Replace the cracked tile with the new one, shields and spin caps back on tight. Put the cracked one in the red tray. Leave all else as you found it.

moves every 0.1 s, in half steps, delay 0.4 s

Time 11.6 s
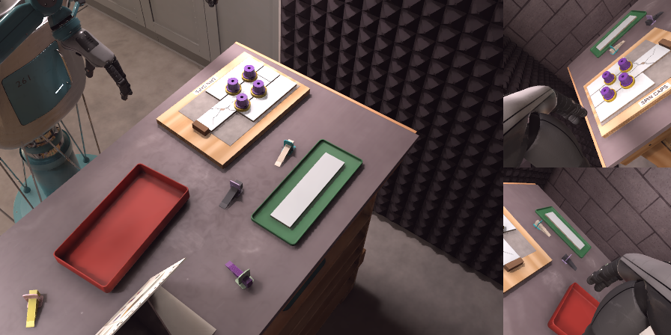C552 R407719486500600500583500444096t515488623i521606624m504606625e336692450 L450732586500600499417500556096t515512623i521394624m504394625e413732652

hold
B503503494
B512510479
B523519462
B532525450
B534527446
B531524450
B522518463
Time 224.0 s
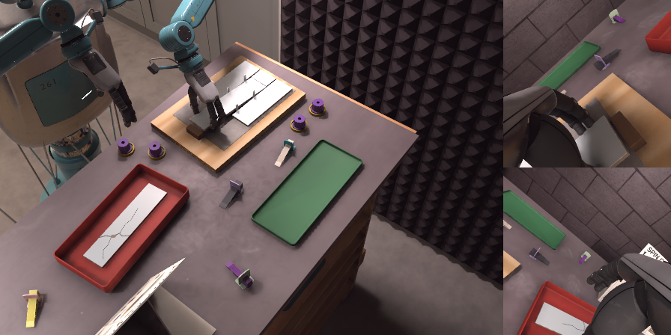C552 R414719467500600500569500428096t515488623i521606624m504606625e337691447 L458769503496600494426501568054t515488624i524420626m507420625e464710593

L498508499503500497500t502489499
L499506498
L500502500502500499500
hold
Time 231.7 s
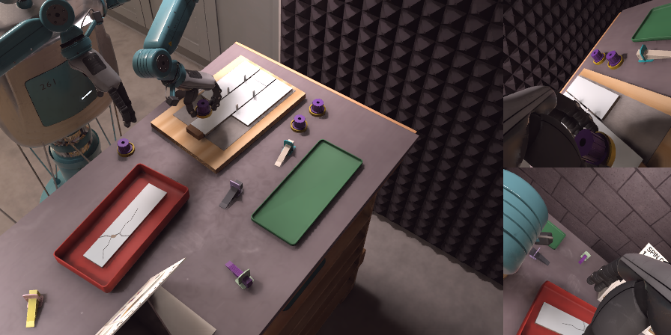C552 R414719467500600500569500428096t515488623i521606624m504606625e337691447 L460759504500600501421501438039t515485624i524432625m506431625e450694557

L518516511499484498500
hold
hold
hold
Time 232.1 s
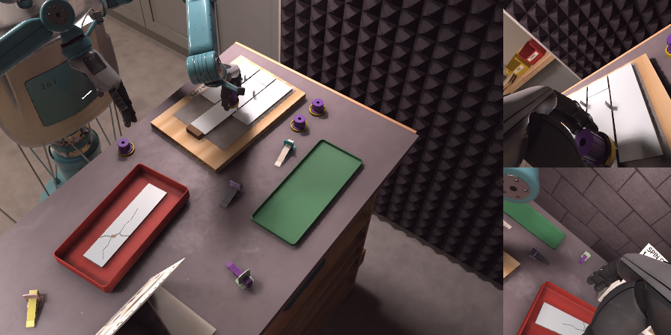C552 R414719467500600500569500428096t515488623i521606624m504606625e337691447 L476761513500600502475502403039t515485624i524432625m506431625e452699555

hold
L501502504
L502504508
L502504506
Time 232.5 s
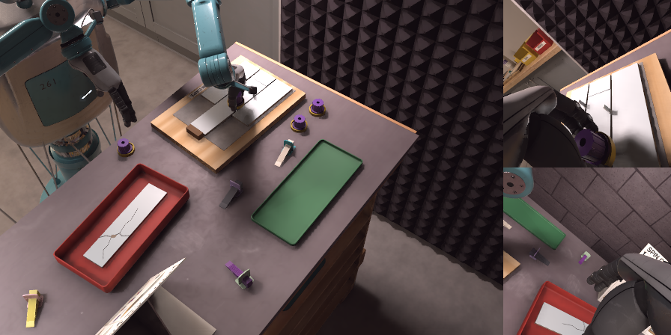C552 R414719467500600500569500428096t515488623i521606624m504606625e337691447 L478763514500600501482501402039t515485624i524432625m506431625e453701555

L501506502
L500510500
L500514500
L500516500
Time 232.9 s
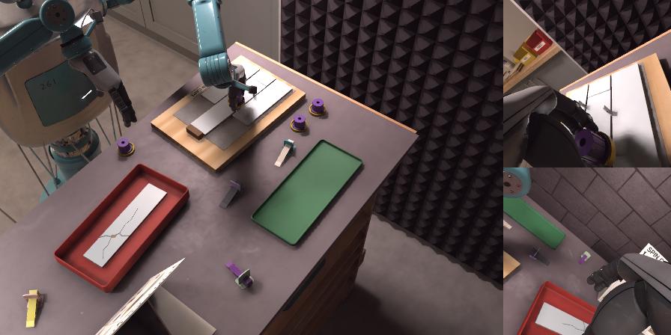C552 R414719467500600500569500428096t515488623i521606624m504606625e337691447 L478763515500600501482501402039t515485624i524432625m506431625e453701556

L500520500
L500520500
L500520500
L500516500
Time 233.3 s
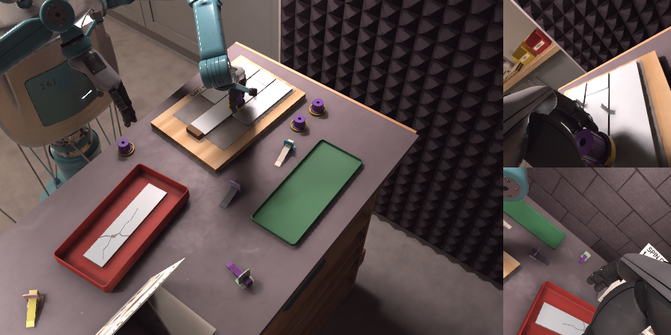C552 R414719467500600500569500428096t515488623i521606624m504606625e337691447 L478765515500600501482501402039t515485624i524432625m506431625e453702556

L500510500
L500504500
L500502500
hold
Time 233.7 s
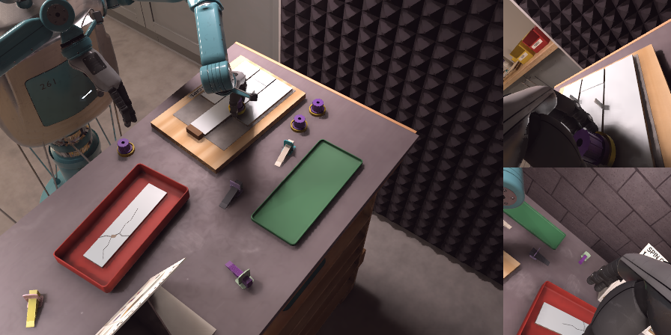C552 R414719467500600500569500428096t515488623i521606624m504606625e337691447 L478770515500600501482502402039t515485624i524432625m506431625e454704555

hold
Lt500492499i499504499m500503499
L500498500t500501500i500501500m500501500
L500496500i500499500m500499500
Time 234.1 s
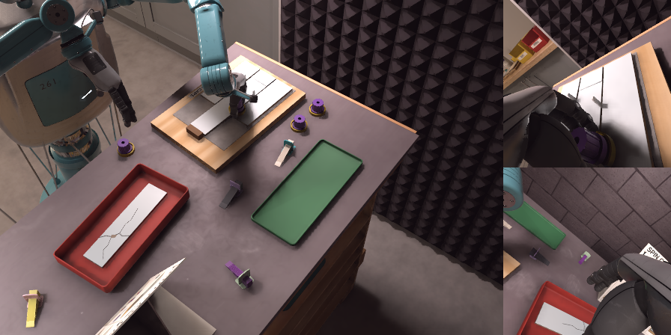C552 R414719467500600500569500428096t515488623i521606624m504606625e337691447 L478771515500600501482501402039t515485624i524432625m506431625e454704555

L499492498t500501500i500498500m500498500
L499484498t500501500i500497500m500497500
L499476496498502501500t500502500i500497500m500497500
L499474496t500506500i500489500m500489500
L499476496498502501500t500503500
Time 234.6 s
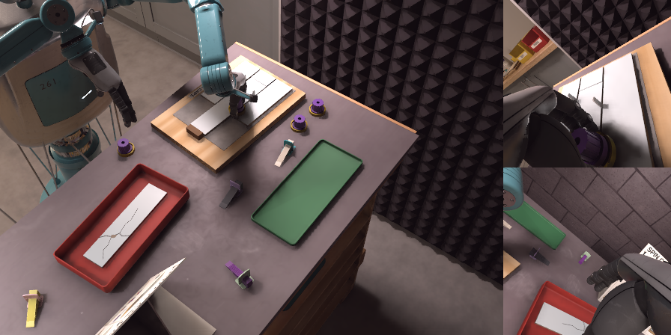C552 R414719467500600500569500428096t515488623i521606624m504606625e337691447 L478770515500600501482501402042t515488624i524431625m506430625e454704555

L499484498t501500500
Lt500497500
L500500500
Lt500498500
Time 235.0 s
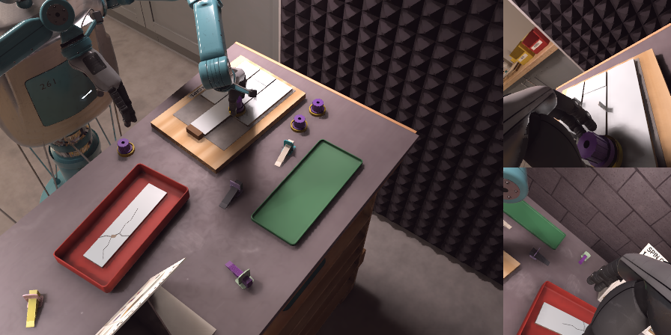C552 R414719467500600500569500428096t515488623i521606624m504606625e337691447 L478765514500600500481500402053t515491624i524423626m506423625e454702556

Lt500496500i500503500m501503500
Lt500491500i500509500m501508500
Lt500488500i500512500m500512500
Lt500489500i500512500m500512500
Lt500490500i500506500m500511500
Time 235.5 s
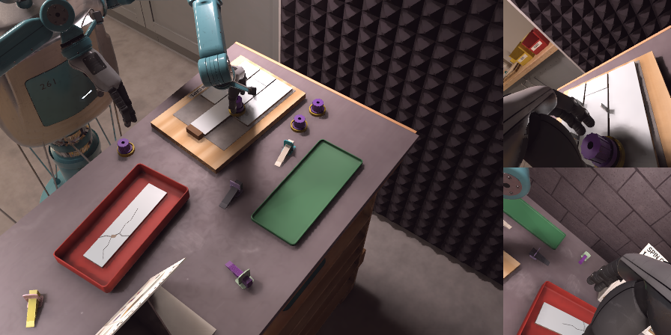C552 R414719467500600500569500428096t515488623i521606624m504606625e337691447 L478764514500600500481500402055t515489624i524419625m506418625e453701556

Lt500492500i500506500m500505500
Lt500497500m500504500
Lt500495498i499504499m500504498
Lt502481494i498509497m499510496
